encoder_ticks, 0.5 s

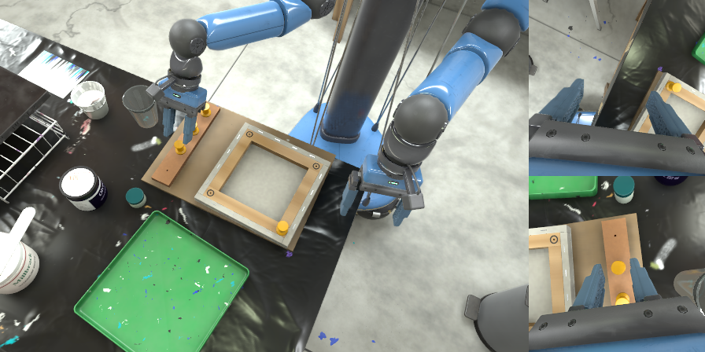R joints 52 0 102 15 -78 146, 400 -527 86, 45 -15 -88, -30 -95 0, 39. L joints -35 30 76 -7 -88 -150, 580 -104 161, 32 -7 -95, -9 -100 4, 94. Torso joints 818. Camera 867 -315 836, -45 0 -89, -9 99 4
2636,2046,3203,2223,1162,3707,39,1645,2384,2916,1963,1042,340,94,818

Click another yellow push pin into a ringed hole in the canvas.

2629,2056,3118,2226,1238,3693,39,1645,2384,2917,1963,1042,340,94,818
